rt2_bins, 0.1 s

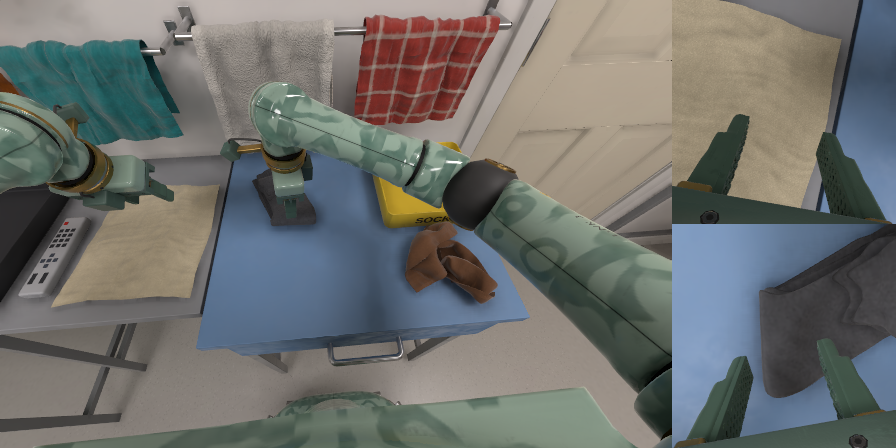R 521 61 875, 10 10 -99, 98 14 11, 50. L 511 307 925, 43 0 -90, 1 -100 0, 52. Base. Head -5 55. Camera 172 -6 1282, 57 -5 -82, -9 -100 0

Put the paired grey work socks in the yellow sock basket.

0 126 130 122 124 136 126 138 128 128 128 128 128 128 134 128 128 128 128 128
